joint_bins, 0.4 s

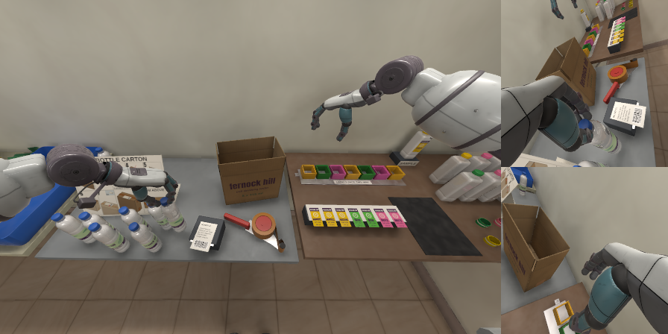R joints 79 63 -59 105 84 -66 -2, 691 -301 1164, 1 -1 -100, 77 63 0, 85, tips 21 5 153, 34 110 155, 9 111 155. L joints 86 88 -90 131 88 -43 -15, 455 306 1036, 0 1 -100, -58 82 1, 18, tips 21 -39 153, 34 -76 155, 9 -79 154. Torso joints 551. Base. Head 0 46. Camera 132 1 1532, 70 0 -72, 0 -100 0

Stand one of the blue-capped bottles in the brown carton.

128 129 128 129 128 128 128 183 128 128 128 128 128 128 128 128 128 167 105 126 124 130 104 163 7 128 128 128 128 128 128 128 128 128 128 128 128 128 128 128
